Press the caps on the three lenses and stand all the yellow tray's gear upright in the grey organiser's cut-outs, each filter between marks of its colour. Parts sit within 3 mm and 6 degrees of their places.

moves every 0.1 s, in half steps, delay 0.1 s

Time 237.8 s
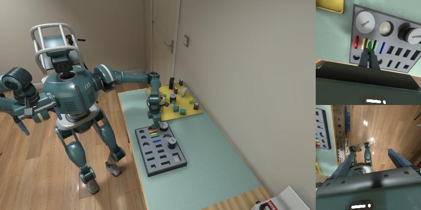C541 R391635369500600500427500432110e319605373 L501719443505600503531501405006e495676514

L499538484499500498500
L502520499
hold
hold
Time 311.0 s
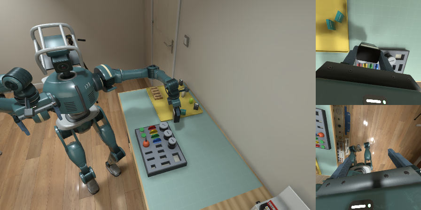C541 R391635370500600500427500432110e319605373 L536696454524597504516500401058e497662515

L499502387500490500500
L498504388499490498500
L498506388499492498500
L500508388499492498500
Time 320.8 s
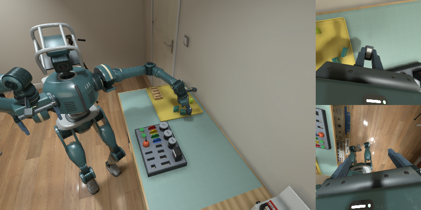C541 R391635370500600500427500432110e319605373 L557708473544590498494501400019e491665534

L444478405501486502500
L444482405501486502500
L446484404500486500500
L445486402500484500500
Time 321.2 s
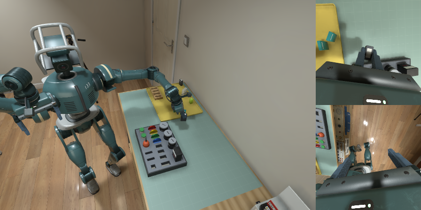C541 R391635370500600500427500432110e319605373 L545704453544590503504501400019e496667519

L443490403500484500500e514498410
L443494403500486500500e509496406
L443502403500486500500e503500404
L445506402498486501500e497504398
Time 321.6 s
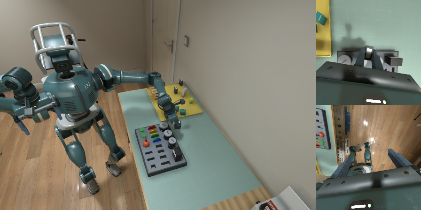C541 R391636370500600500427500432110e319605373 L533702433544590507515501401019e498666499

L446514404500486500500e489506400
L446524407499486498500e483510402
L449540412499488498500
L454556420498488501500
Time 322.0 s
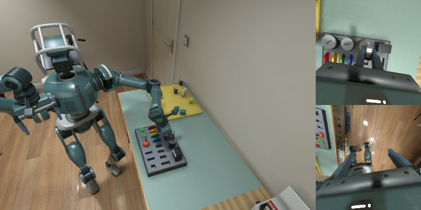C541 R391635370500600500427500432110e319605373 L523705416543590511524501403019e495667483

L465570437498490501500
L476576458500494500500
L487562480
L495538492
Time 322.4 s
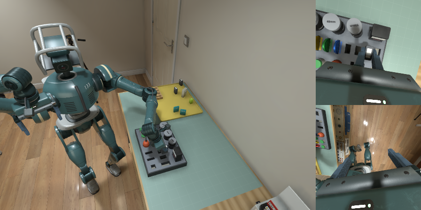C541 R391635370500600500427500432110e319605373 L515720402542590514531501405019e489675468

L499518498
hold
hold
hold
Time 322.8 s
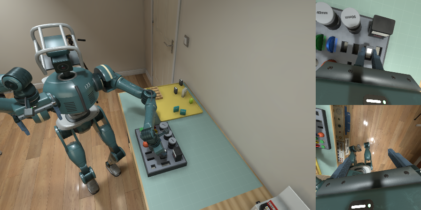C541 R391635370500600500427500432110e319605373 L515724401542590514531500405019e489676468

L501504502500498500500
L501510502
L501514502
L500516500
L500522500
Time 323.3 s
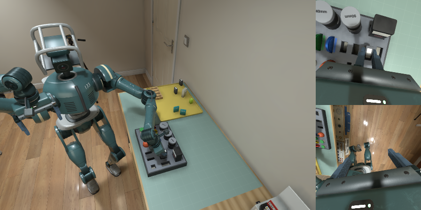C541 R391635370500600500427500432110e319605373 L515726402542590514531500405019e489677468

L498526501
L501530502
L500526500499500498500
L500520500
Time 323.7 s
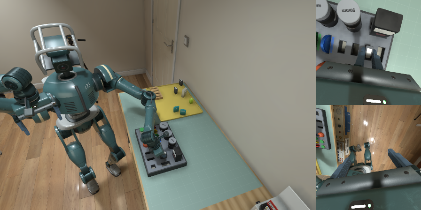C541 R391635370500600500427500432110e319605373 L515732402542590514531500405019e488680468

L500514500
hold
hold
hold
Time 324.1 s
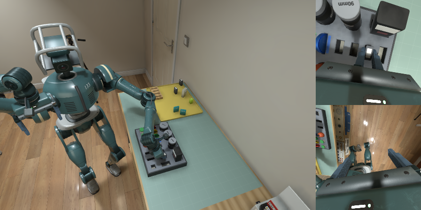C541 R391635370500600500427500432110e319605373 L515734402542590514531500405019e488680469

L500500500500500500510
L500500500500500500509
hold
hold
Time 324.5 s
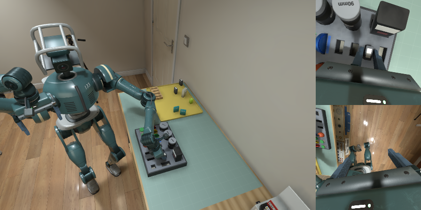C541 R391635370500600500427500432110e319605373 L515734402542590514531500405028e488680469

L500492500
L500476500
L502458506
L504444514501500502500
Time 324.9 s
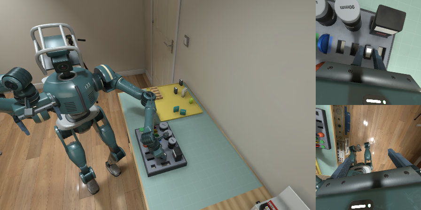C541 R391635370500600500427500432110e319605373 L515730402542590514531500405028e489678469

L509444537500500504500
L515450569498500508500
L521464593498498511500
L525474603496498512500
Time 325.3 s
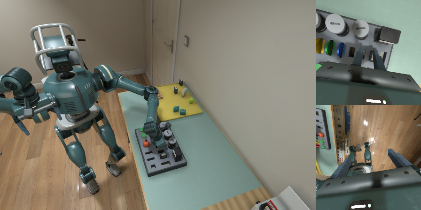C541 R391635370500600500427500432110e319605373 L518719414538592513532500405028e494674482

L524482605496498512500
L524488605496498512500
L524490605496498512500
L526494604496500512500
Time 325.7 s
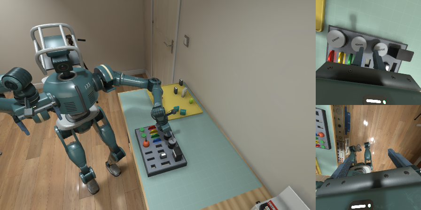C541 R391635370500600500427500432110e319605373 L523716436530595510533499406028e497673504

L525496607497500514500
L524498605497498514500
L525500607496498512500
L525502607498498511500
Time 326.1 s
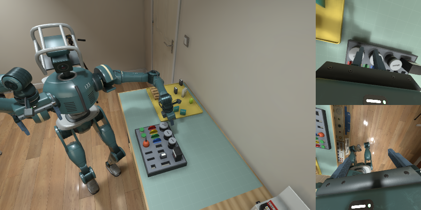C541 R391635370500600500427500432110e319605373 L529716459521597507533500406028e494670525

L525504607498498511500
L524508605496498512500
L524512605496500512500
L525512607496500512500
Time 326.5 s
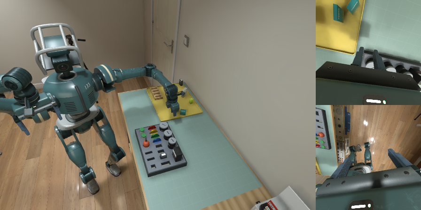C541 R391635370500600500427500432110e319605373 L534717481513599505534500406028e487666541

L526516604496498512500
L525520603496498512500
L523528597496498509500
L520536587496500509500
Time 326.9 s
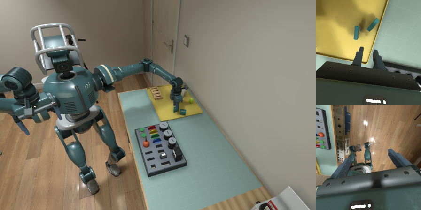C541 R391635370500600500427500432110e319605373 L539721502504600502535500406028e481662550

L513538565497500507500
L507534538
L502522515501500502500
L502510503
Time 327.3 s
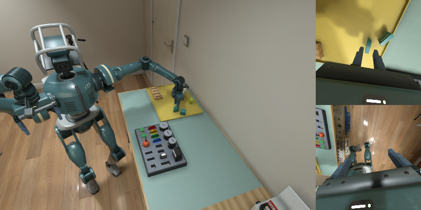C541 R391635370500600500427500432110e319605373 L541728512501600501535500406028e479662552

hold
hold
hold
L499510498
L499522498500498500500
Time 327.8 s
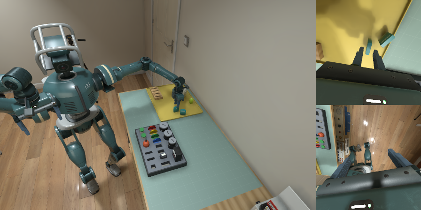C541 R391635370500600500427500432110e319605373 L541728512501600501535501406028e479662552

L499532498
L500534500
L500528500
L500516500
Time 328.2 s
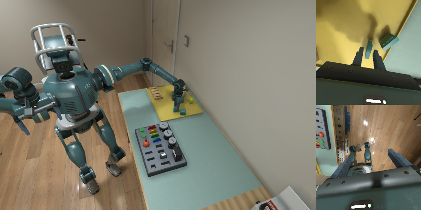C541 R391635370500600500427500432110e319605373 L541735511500600501535501407028e480663551

L499506498
L500502500
hold
L500500500500500500480
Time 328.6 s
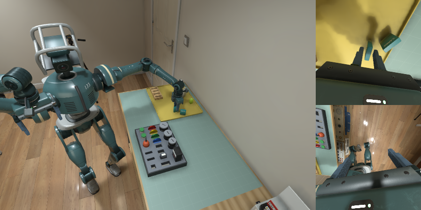C541 R391635370500600500427500432110e319605373 L541736511500600501535501406028e480663551

hold
hold
hold
hold
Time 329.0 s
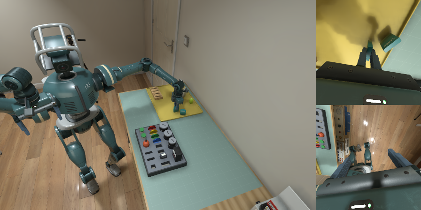C541 R391635370500600500427500432110e319605373 L541736511500600501535501406012e480663551

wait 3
L502484499
L498468494
L488448474
L475436449
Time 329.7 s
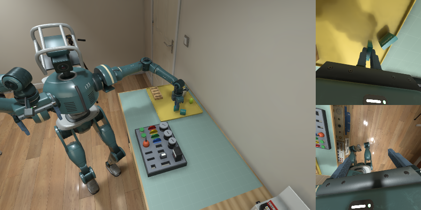C541 R391635370500600500427500432110e319605373 L540730509501600501536500407012e480662551

L467438429500502500500
L461450416
L458462408
L456468405
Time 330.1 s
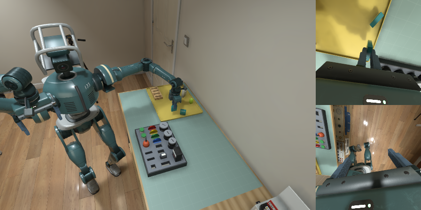C541 R391635370500600500427500432110e319605373 L532719493501600501535500406012e482664548

L455474403500502500500e531510459
L453480404
L453482404
L452488402
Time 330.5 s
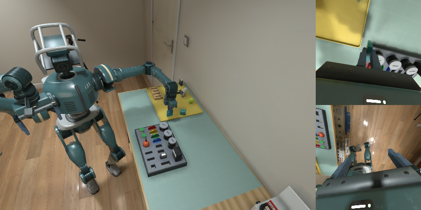C541 R391635370500600500427500432110e319605373 L523715473501600501534500406012e488666538

L454488401
L454492401500502500500
L454494401
L452498402e522508420
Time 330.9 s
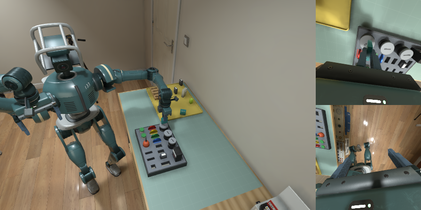C541 R391635370500600500427500432110e319605373 L513713452501600501533500406012e494670523

L454500401498502501500
L455502403
L454506401
L452510402
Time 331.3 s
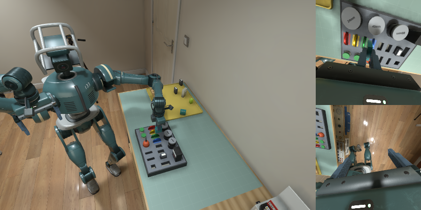C541 R391635370500600500427500432110e319605373 L504713434501600500533500405012e497671509

L452516402
L457524409500502500500
L464536421
L473544439
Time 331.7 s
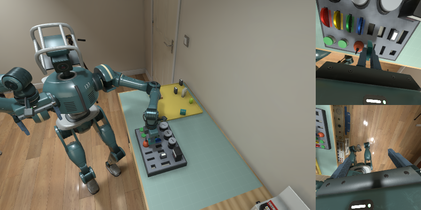C541 R391635370500600500427500432110e319605373 L494718413501600501532501405012e495675486

L483542466
L494532487
L500518500
hold
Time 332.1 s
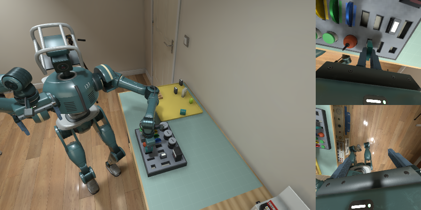C541 R391635370500600500427500432110e319605373 L492725408501600501532500405012e493678482

hold
hold
L500504500
L500510500
L500514500498502501500
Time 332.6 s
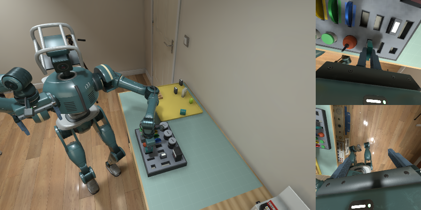C541 R391635370500600500427500432110e319605373 L492726408501600501532500405012e493679482

L500516500
L500522500
L500528500
L501530502
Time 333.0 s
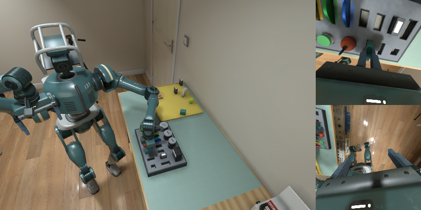C541 R391635370500600500427500432110e319605373 L492731408500600500531500405012e493681483

L501526502
L500520500
L500514500
L500508500
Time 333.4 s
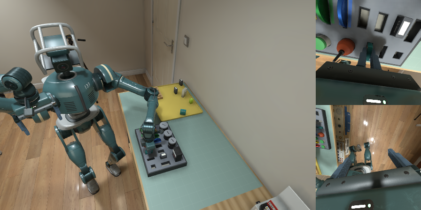C541 R391635370500600500427500432110e319605373 L492735408500600500531500405012e493682483

hold
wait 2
L500500500500500500510
L500500500500500500509
hold
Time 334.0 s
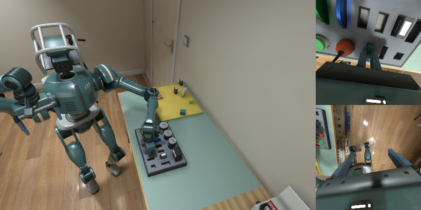C541 R391635370500600500427500432110e319605373 L492735408500600500531500405016e493683483

hold
L500492500
L500476500
L500450500
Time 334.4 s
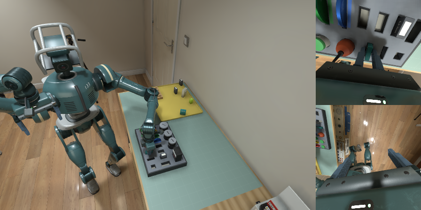C541 R391635370500600500427500432110e319605373 L492734408500600500531500405021e493682483

L500424500
L505414511502498499500
L510424531502498496500
L519442559502498496500
